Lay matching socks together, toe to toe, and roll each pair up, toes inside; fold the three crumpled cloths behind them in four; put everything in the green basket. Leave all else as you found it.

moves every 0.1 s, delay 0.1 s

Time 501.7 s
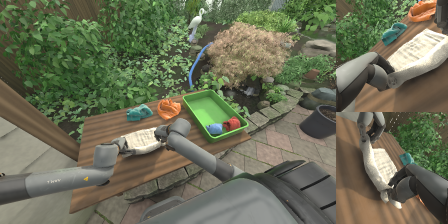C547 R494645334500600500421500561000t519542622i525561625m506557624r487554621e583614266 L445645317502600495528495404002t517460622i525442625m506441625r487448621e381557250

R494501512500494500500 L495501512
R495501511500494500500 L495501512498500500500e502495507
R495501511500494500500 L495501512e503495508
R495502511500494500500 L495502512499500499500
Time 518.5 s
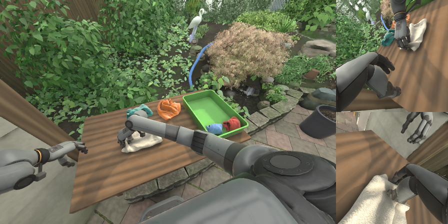C547 R439660337495600498406495467006t517540622i525562624m506564625r486559622e539600306 L393635304501600500465500406050t517487623i527420625m506420625r484420621e379523221

R504492502500501498500
R504488502501501498500
R504485502501501498500m500491497
R505485502501501498500
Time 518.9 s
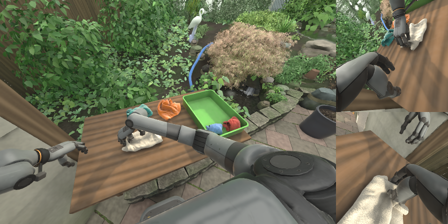C547 R441656338498600499405498468006t517540622i525561624m506563625r486558621e541599307 L393635304501600500465500406050t517487623i527420625m506420625r484420621e379523221

R505484502500501498500
R506484502500502499500i499486495m500491496
R507483503500503499500r500498500
R508482503500503500500
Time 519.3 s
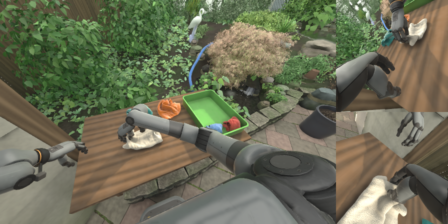C547 R443649339500600500404500471006t517540622i525561624m506563625r486558621e544598308 L393635304501600500465500406050t517487623i527420625m506420625r484420621e379523221

R509480504500504500500
R512480505500506500500
R512479505500507500500
R513478505500508500500
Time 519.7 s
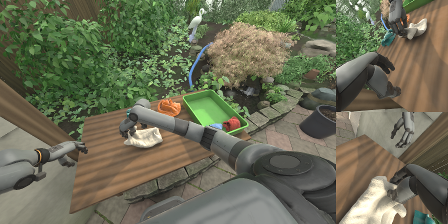C547 R448641341500600500402500478006t517540622i525561624m506563625r487557622e549598309 L393635304501600500465500406050t517487623i527420625m506420625r484420621e379523221

R513477506500509500500
R513479506499509500500t503520491
R513480506499509499500
R511480506500509499500
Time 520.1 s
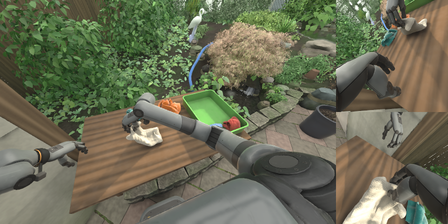C547 R453631344500600500400500491005t516540622i525561624m506563625r487557622e555598310 L393635304501600500465500406050t517487623i527420625m506420625r484420621e379523221

R511481506500510500500
R511482506500510500500
R511482507500510500500
R511482506500511500500
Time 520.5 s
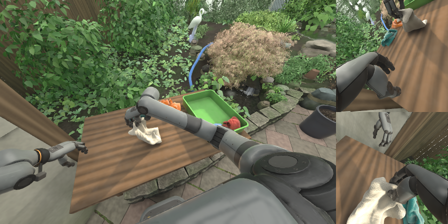C547 R458623347500600500400500506005t515540622i525560624m506563625r487557622e559597310 L393635304501600500465500406050t517487623i527420625m506420625r484420621e379523221

R511482507500512500500
R510482508500513500500
R510483508500513500500
R510484508500513499500
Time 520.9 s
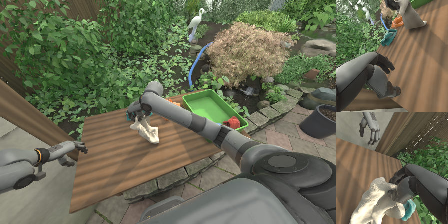C547 R463615350499600500403499525005t514540622i525560624m506563625r487557622e562597309 L393635304501600500465500406050t517487623i527420625m506420625r484420621e379523221

R509486508500513499500
R508487507500513500500m500491496
R507489507500513500500
R507490507500513500500
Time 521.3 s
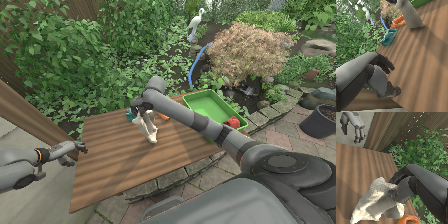C547 R467609353500600500410500543004t514540621i525560624m506563625r487557622e563597309 L393635304501600500465500406050t517487623i527420625m506420625r484420621e379523221

R506492508500513500500
R506494508500512499500
R505494508500513499500
R504494509500514500500
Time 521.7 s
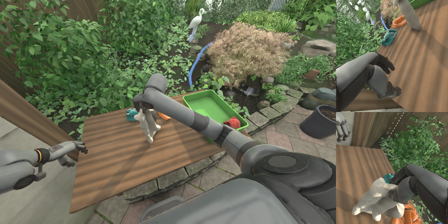C547 R469606356500600500420500560004t513540621i525559624m506563625r487557622e563597310 L393635304501600500465500406050t517487623i527420625m506420625r484420621e379523221

R503494509501513500500
R504495509501513500500
R503496510500513500500t507520492
R503496510500513500500
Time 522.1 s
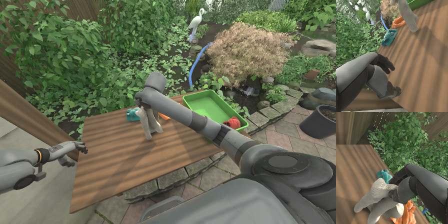C547 R471603361500600500434500575004t512540621i525559624m506563625r487557622e561597310 L393635304501600500465500406050t517487623i527420625m506420625r484420621e379523221

R503496509500513500500
R503496508500512500500i499488496m500490497r500498499
R502496507500511500500
R502497507500510499500m500490496
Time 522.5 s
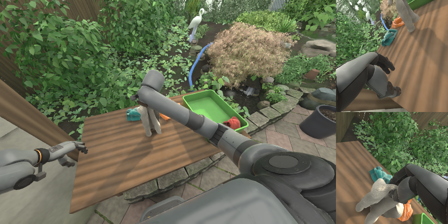C547 R472602364500600500448500586003t512541621i525558624m506563625r487557621e558596311 L393635304501600500465500406050t517487623i527420625m506420625r484420621e379523221

R502498506500508499500t508521491i499488495m500490496r500497500
R502498505501507500500
Rm500490496
hold
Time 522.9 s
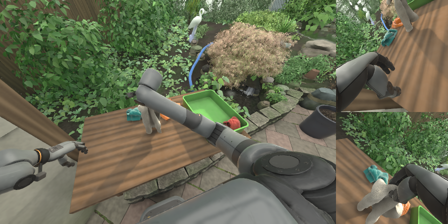C547 R473601367500600500459500591003t512540622i524557624m506562625r487556622e556596312 L393635304501600500465500406050t517487623i527420625m506420625r484420621e379523220

hold
hold
hold
hold
